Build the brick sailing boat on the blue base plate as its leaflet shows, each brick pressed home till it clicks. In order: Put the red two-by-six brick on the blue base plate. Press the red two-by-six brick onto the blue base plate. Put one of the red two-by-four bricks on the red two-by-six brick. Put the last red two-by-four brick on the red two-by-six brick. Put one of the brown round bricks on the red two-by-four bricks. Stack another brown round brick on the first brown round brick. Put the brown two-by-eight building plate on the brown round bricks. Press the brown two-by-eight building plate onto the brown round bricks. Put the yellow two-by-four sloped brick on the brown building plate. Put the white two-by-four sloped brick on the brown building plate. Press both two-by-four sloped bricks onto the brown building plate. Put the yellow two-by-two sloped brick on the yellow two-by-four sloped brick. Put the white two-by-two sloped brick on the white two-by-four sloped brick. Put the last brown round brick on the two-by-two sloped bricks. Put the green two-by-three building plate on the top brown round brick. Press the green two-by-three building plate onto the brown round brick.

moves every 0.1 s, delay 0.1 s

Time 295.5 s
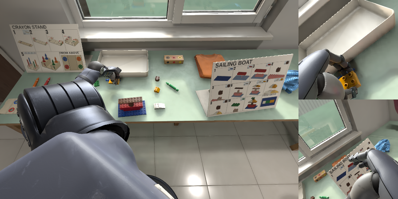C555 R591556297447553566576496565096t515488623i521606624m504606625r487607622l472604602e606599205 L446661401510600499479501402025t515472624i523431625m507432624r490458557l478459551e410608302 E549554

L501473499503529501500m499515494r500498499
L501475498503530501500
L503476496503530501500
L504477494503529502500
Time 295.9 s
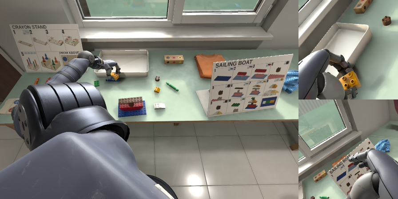C555 R591556297447553566576496565096t515488623i521606624m504606625r487607622l472604602e606599205 L447650400508600500440505420025t515472624i523431625m506432624r490457556l478459551e404598306 E549554

L506479492502529502500
L507481490502529502500
L509483488502529503500
L510486486501529503500
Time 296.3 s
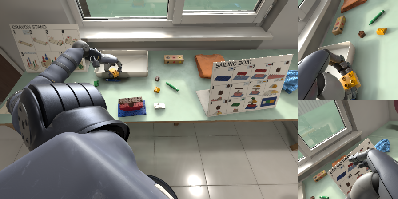C555 R591556297447553566576496564096t515488623i521606624m504606625r487607622l472604602e606599205 L450642396504600501412504452025t515472624i523431625m506432624r490457556l478459551e403593311 E549554

L512489484500529503500
L513492483500529503500
L513494483500529503500
L513496483499529503500
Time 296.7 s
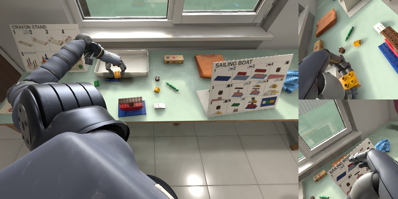C555 R591556297447553566576496564096t515488623i521606624m504606625r487607622l472604602e606599205 L455638389500600501400500493025t515472624i523431625m506432624r490457556l478459551e404589317 E549554

L513498482499529503500
L513499482498529503500e505486518
L514500482497529503500e507484520
L514500482497529503500e508485519
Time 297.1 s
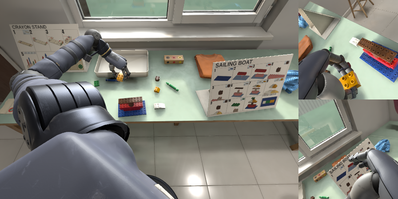C555 R591556297447553566576496564096t515488623i521606624m504606625r487607622l472604602e606599205 L461638381495600500407495536025t515472624i523431625m506432624r490457556l478459551e406583324 E549554

L514500482497529502500e510486519
L514500481497529502500e511487519
L514500481497528502500
L514500480496528502500
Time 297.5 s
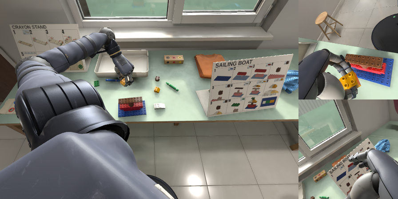C555 R591556297447553566576496564096t515488623i521606624m504606625r487607622l472604602e606599205 L466638373491600499431495572025t515472624i523431625m506432624r490457556l478459551e410578332 E549554

L514501480496529501500
L515503480496529501500
L516506479496529501500e519512510
L515509480497528501500e518508510
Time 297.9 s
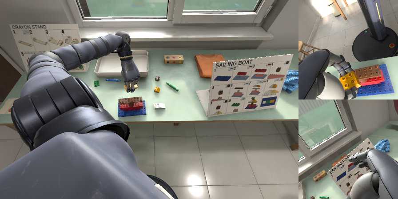C555 R591556297447553566576496564096t515488623i521606624m504606625r487607622l472604602e606599205 L473639364488599498467498594025t515472624i523431625m506432624r490457556l478459551e418580338 E549554

L513514482498524501500e517506509
L509519487499515500500t503468487m499514495e512509504
L505522493e507511499
L501516497
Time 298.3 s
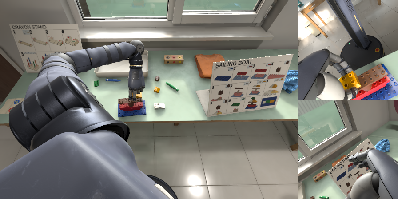C555 R591556297447553566576497564096t515488623i521606624m504606625r487607622l472604602e606599205 L477647359487599499491500600025t515472624i523431625m506431624r490457556l478459551e423584340 E549554

hold
hold
hold
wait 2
L500501500
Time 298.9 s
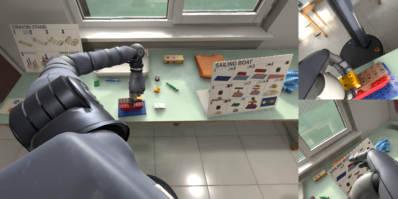C555 R591556297447553566576496564096t515488623i521606624m504606625r487607622l472604602e606599205 L477648359488599499490500600025t515472624i523431625m505431625r490457556l478459551e423584339 E549554

L501502500
L501503500
L500503500
L500503500
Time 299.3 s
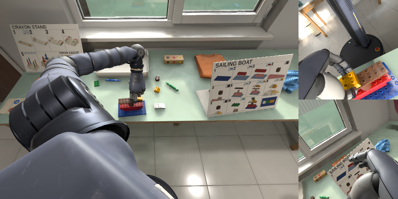C555 R591556297447553566576496564096t515488623i521606624m504606625r487607622l472604602e606599205 L477649359488599499490500600025t515472624i523431625m505431625r490457556l478459551e424585339 E549554

L500504499
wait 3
L500501500t502474491i499514496m500510497
L500500500t501482495i500509498m500506499
Lt500494498i500503499m500502499
L499500500t500501500i500499500m500500499
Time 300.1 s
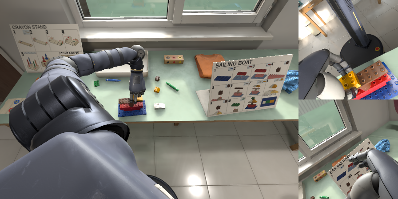C555 R591556297447553566576496564096t515488623i521606624m504606625r487607622l472604602e606599205 L477650359488599499490500599026t515472624i524431625m506431625r490457556l478459551e424585339 E549554

Lt500502500i499498500m500498500
Lt500503500i499497500m500497500
L500499500
L501497500t500506500i500495500m500495500r500501501l500500501
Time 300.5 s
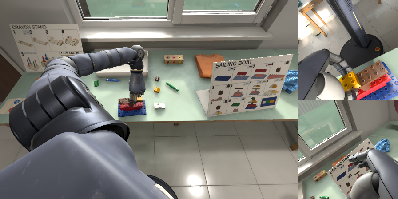C555 R591556297447553566576496564096t515488623i521606624m504606625r487607622l472604602e606599205 L477650359488599499490500599032t515475624i523428625m506428625r490457556l478459551e424585339 E549554

L502487500t500507500i501496500r500502503
L506478500t500506500r500503504l501502505
L522482502t500505500i501498500m500497500r500502506l500501503e513498509
L539493504500499499500r500501504l501502504e529508513
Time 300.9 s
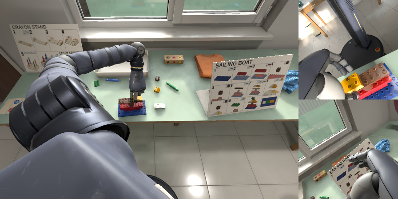C555 R591556297447553566576496565096t515488623i521606624m504606625r487607622l472604602e606599205 L479644359488599499490500599043t515482624i523423625m506424625r490459559l479460554e426584341 E549554

L548507506500498499500l501502503e539517511
L549518506r500500502l501501503e543523507
L546524505500499499500r500500502
L541526504r500500502
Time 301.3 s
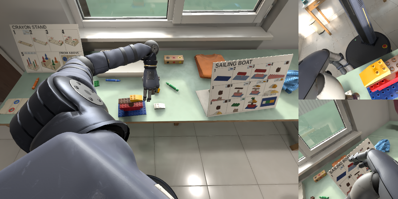C555 R591556297447553566576496564096t515488623i521606624m504606625r487607622l472604602e606599205 L498648361488599498488500599047t515484624i524422625m506422625r490460564l479462558e443592345 E549554

L529525503501499499500r500500502l500500501
L517522502
L506514501
hold
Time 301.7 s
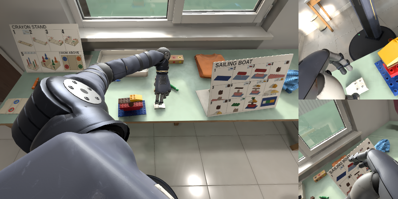C555 R591556297447553566576496564096t515488623i521606624m504606625r487607622l472604602e606599205 L509658363489599498487500599047t515485624i524422625m506422625r490460566l479461559e453597344 E549554

hold
L500499499
L500501499
L500508498t501495500i500502500m501502500l500499500
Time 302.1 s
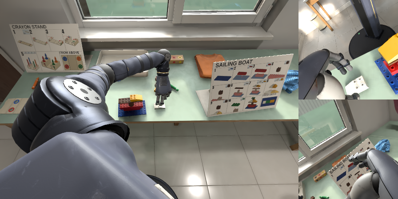C555 R591556297447553566576496564096t515488623i521606624m504606625r487607622l472604602e606599205 L510658363490599499487500599047t515485624i524422625m506422625r490460566l479461559e453597344 E549554

L500516497t500499500i500501500
L500524495t501495500i500502500
L500528495t500501500i500500501
L500525497
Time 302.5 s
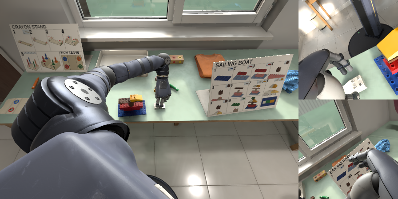C555 R591556297447553566576496564096t515488623i521606624m504606625r487607622l472604602e606599205 L510667361490599499487500599042t515481624i524424625m507424625r490460566l479461559e455600342 E549554

L500519499t500502501i500499500
L500510500
hold
hold
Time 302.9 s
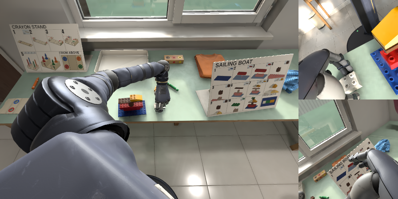C555 R591556297447553566576496564096t515488623i521606624m504606625r487607622l472604602e606599205 L510673361490599499487500599044t515483625i524423625m507424625r490460566l479461559e457602341 E549554

Lt500499500m500499501
Lt500494499i500503500m500501500
Lt500496500m500503500
Lt500489500i500511500m500511500
Lt500491500i500512500m500512500
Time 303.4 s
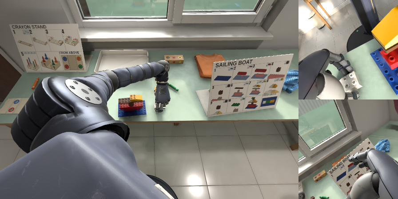C555 R591556297447553566576496564096t515488623i521606624m504606625r487607622l472604602e606599205 L510672361490599499487500599034t515477625i524428626m507427625r490460566l479461559e457602341 E549554

Lt500495499i500503499m500502499
Lt502482495i499507498m499506497r500500498l500500498
Lt503469489i498512496m499511495r500500497
Lt504466486i498517495m499516494r500500497l501500497
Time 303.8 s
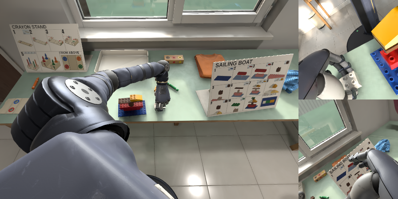C555 R591556297447553566576496564096t515488623i521606624m504606625r487607622l472604602e606599205 L510672361490599499487500599026t515472624i524431625m506431625r490460564l478461557e457602341 E549554

Lt504466486i497519494m499517493r500500497
Li497520494m499518493r500500497l501499498
Lr500500497l500499498
Lt504467486i498519494m500517494r500500497l500500498
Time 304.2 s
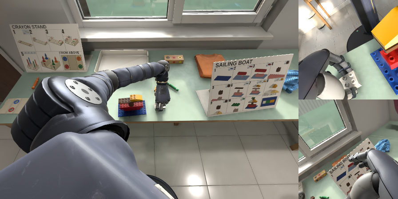C555 R591556297447553566576496564096t515488623i521606624m504606625r487607622l472604602e606599205 L510672361490599499487500599025t515472624i523432625m506432625r490460561l479460555e457602341 E549554

L500498500t503469487i499518494m500515494l500500498
L500487500t503470488i499517495m500514495r500499497l500499498
L500475500500498500500t503471489i498516495m499514495l500499498
L500471500500488499500t503472489l500499498
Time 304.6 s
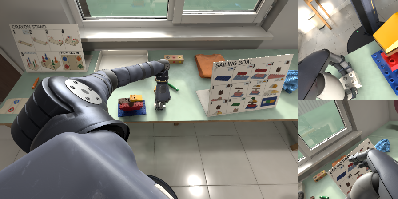C555 R591556297447553566576497565096t515488623i521606624m504606625r487607622l472604602e606599205 L510667361490599499486500599025t515472624i524432625m507431625r490459557l479459552e455600342 E549554

L499474500501478499500t503473490i498515496r499499499
L498477500501473499500m499513495
L499479500501471499500
L499480500501471498500r500498499
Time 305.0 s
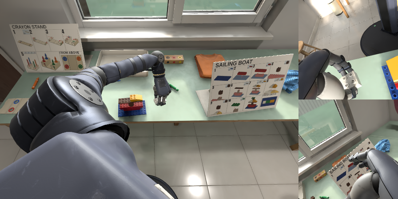C555 R591556297447553566576496565096t515488623i521606624m504606625r487607622l472604602e606599205 L509657361492600497451498587026t515472624i524431625m506431625r490459556l478458551e442597341 E549554

L498480500501472498500t502474491e465484495
L496481500501472498500
L494482500501472498500
L493483499501472497500
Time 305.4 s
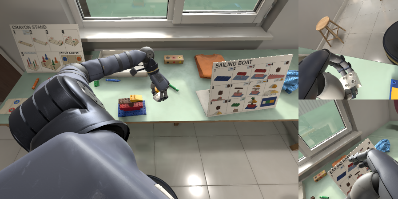C555 R591556297446553566576497565096t515488623i521606624m504606625r487607622l472604602e606600205 L508649361496600496420499560026t515472624i524432625m506431625r490457556l478458551e427590339 E549554

L492483499500471497500
L489485499500471498500
L488486499500473498500
L490490499500479498500e480450502
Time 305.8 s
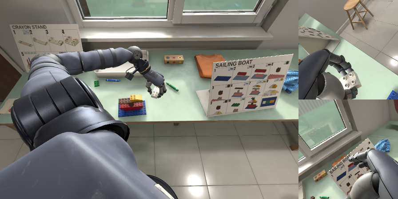C555 R591556297447553566576496565096t515488623i521606624m504606625r487607622l472604602e606600205 L504642360501600496402502519026t515472624i524432625m506432625r490457556l478458551e413575336 E549554

L493494499500485498500e490458504
L495496499500488499500e493474500
L495497498499489499500
L491497498499486499500
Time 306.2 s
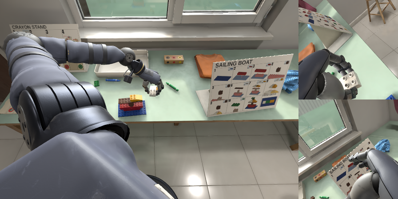C555 R591556297446553566576497565096t515488623i521606624m504606625r487607622l472604602e606599205 L501640360504600496400504500026t514472624i524432625m506432625r490457556l478458551e409563335 E549554

L486495499499479499500e477525469
L483494499499474499500e475528462
L482495498499472499500e478532457
L482496499499472499500e484537455
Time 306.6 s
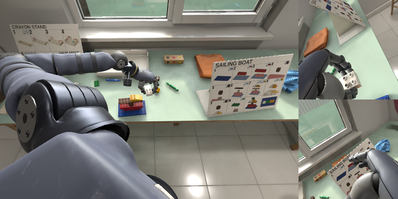C555 R591556297447553566576496565096t515488623i521606624m504606625r487607622l472604602e606599205 L495638359507600496405505468026t514472624i524432625m506432625r490457556l478458551e399575320 E549554

L482498499499471498500
L482499498498471499500
L482500498497472499500
L482501498498472499500
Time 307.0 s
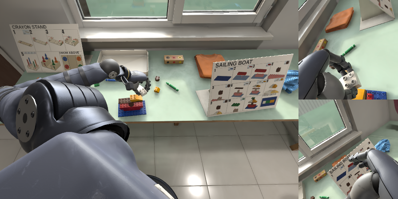C555 R591556297447553566576496565096t515488623i521606624m504606625r487607622l472604602e606599205 L488637359511599497427506432026t514472624i524432625m506432625r490457556l478458551e396588302 E549554

L481501498498472500500
L481501498497472500500
L481502498497472500500
L481503498498472500500
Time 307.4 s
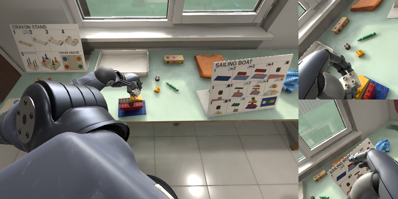C555 R591556297447553566576496565096t515488623i521606624m504606625r487607622l472604602e606599205 L479638358513599498461503408026t514472624i524432625m506432625r490457556l478458551e399599289 E549554

L481505498498472500500
L481508498498473500500
L481511497498474500500e515518481
L484515498498479500500
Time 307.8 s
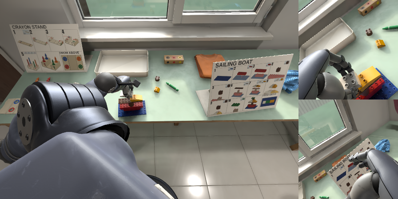C555 R591556297447553566576496564096t515488623i521606624m504606625r487607622l472604602e606599205 L471641357514599501501501400026t514472624i524432625m506431625r490457556l478458551e405608278 E549554

L490520499499489500500
L495520500
L498512500500500501500
hold
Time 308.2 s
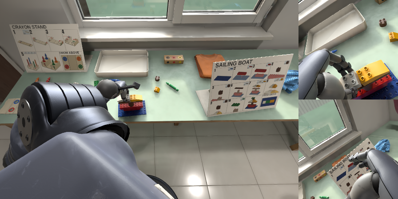C555 R591556297447553566576496564096t515488623i521606624m504606625r487607622l472604602e606599205 L468648357513599501511500401026t514472624i524432625m506431625r490457556l478458551e408611274 E549554

hold
L501500500500499501500
L502501501500497501500
L502502501
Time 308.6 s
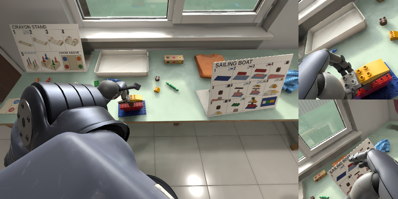C555 R591556297447553566576496564096t515488623i521606624m504606625r487607622l472604602e606599205 L469648357512599502513500401026t514472624i524432625m506431625r490457556l478458551e409612275 E549554

L502502501
L501502500
L500502500
L500503500500499500500
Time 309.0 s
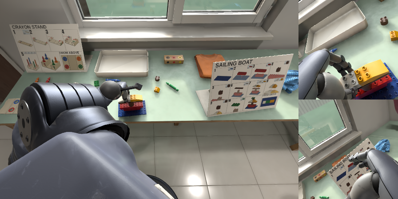C555 R591556297447553566576496564096t515488623i521606624m504606625r487607622l472604602e606599205 L469649357512599502513500401026t514472624i524432625m506431625r490457556l478458551e409613275 E549554

L500504500
hold
Lt504473490m500512496
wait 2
L500501500t503479493i498512496m500509497
L500500500t502486496i499508498m500506498
Lt501495499i500503499m500502499
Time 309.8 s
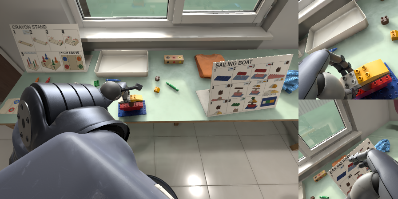C555 R591556297447553566576496564096t515488623i521606624m504606625r487607622l472604602e606599205 L469650357512599502514500401026t515473624i524432625m507431625r490457556l478458551e410613275 E549554

Lt500501500i500499500m500499500
Lt500501500i500498500m500498500
hold
L500500500t500502500i500498500m500498500
L500499500t500503500i500497500m500497500
Lt500503500m500498500
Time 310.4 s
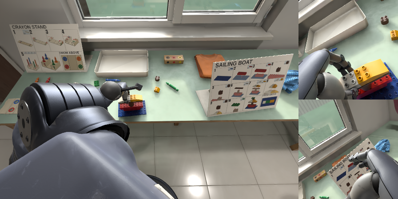C555 R591556297447553566576496564096t515488623i521606624m504606625r487607622l472604602e606599205 L469650357512599502514500401033t514476624i524428625m507428625r490457556l478458551e410613274 E549554

L500497500t500506500i500497500m500497500r500502504l500500502
L500486500500501500500t500506500i500497500m500497500r500501504l500501503
L500474500500503500500i500497500r500502507l501502506
L500468500500513501500t501505500i500495500m500496500e482480517
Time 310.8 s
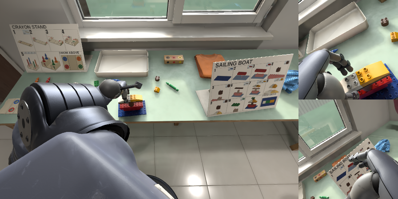C555 R591556297447553566576496564096t515488623i521606624m504606625r487607622l472604602e606599205 L469644357512599502512500401043t514482624i524424625m507424625r490459560l478460554e409612276 E549554

L500469501500523503500r500500503l500500503
L501471501500528503500t500504500i500496500m500496500r500500502l500500502
L501472500500529502500t500502500i500498500r500500502l500500502
L502473500500529502500e484476513
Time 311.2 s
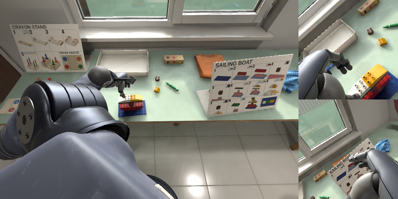C555 R591556297447553566576496565096t515488623i521606624m504606625r487607622l472604602e606599205 L469631357508600498475500403052t515487624i524420625m507420625r490459565l478460558e398598284 E549554

L503474501500529503500r500500501e492485514
L507479501501529502500e496489516
L510486501501529502500e501497516
L509502501501529502500e503501512
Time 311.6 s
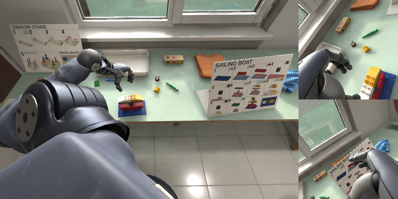C555 R591556297447553566576496564096t515488623i521606624m504606625r487607622l472604602e606599205 L471622358503600496437499422052t515487624i524419625m507419625r490459565l478460559e396594291 E549554

L507516501502529502500
L504525500502529501500
L502526500502529501500
L501527500503529501500
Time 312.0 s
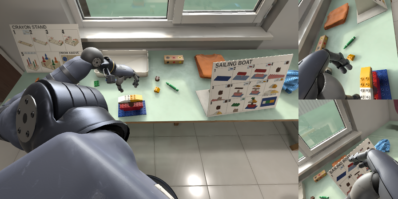C555 R591556297447553566576496564096t515488623i521606624m504606625r487607622l472604602e606599205 L474631358499600499410499456052t515487624i524419625m507419625r490459565l478460559e395592295 E549554

L500528500503527501500
L500526500502521501500
L500522499501514500500
L500513499501507500500
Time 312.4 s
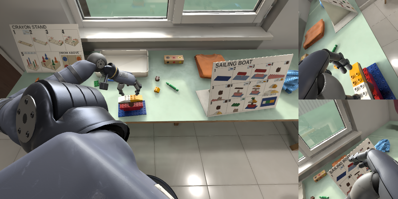C555 R591556297447553566576497564096t515488623i521606624m504606625r487607622l472604602e606599205 L474642358498600502401498486052t515487624i524419625m507419625r490459565l478460559e396591299 E549554

hold
hold
hold
L500503500
L500506500
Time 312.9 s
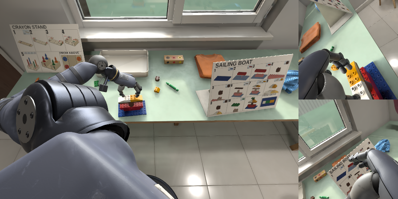C555 R591556297447553566576496564096t515488623i521606624m504606625r487607622l472604602e606599205 L474643358498600502401498488052t515487624i524419625m507419625r490459565l478460559e396591299 E549554

L500507500
L500507500
L500509499
L499512499
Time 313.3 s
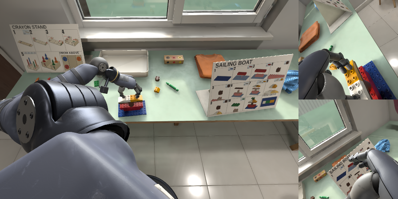C555 R591556297447553566576496564096t515488623i521606624m504606625r487607622l472604602e606599205 L474646358498600503401499488052t515487624i524419625m507420624r490459565l478460559e397592299 E549554

L497516498
L496522498
L494527498i500501500m500499502
L493531498t502495501
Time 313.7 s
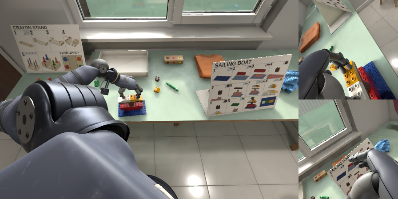C555 R591556297447552566576496564096t515488623i521606624m504606625r487607622l472604602e606600206 L474648359499600504401500487057t514491624i524418625m506420623r490459565l478460559e397593300 E549554

L492531498498500501500t502494501m500499503
Lt503492501i500502500m500499503
L493530499496500502500t503491501m500499504
L493530499496500504500t504489501
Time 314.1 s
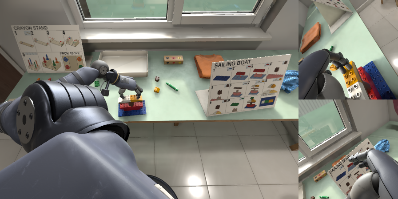C555 R591556297447552566576496564096t515488623i521606624m504606625r487607622l472604602e605600207 L474648360500600506401500487059t513493624i523418625m506420624r490459565l478460559e397593301 E549554

Lt504487501i500503501m500498504
Lt504486500
Lt505485500
Lt505483500m500497505
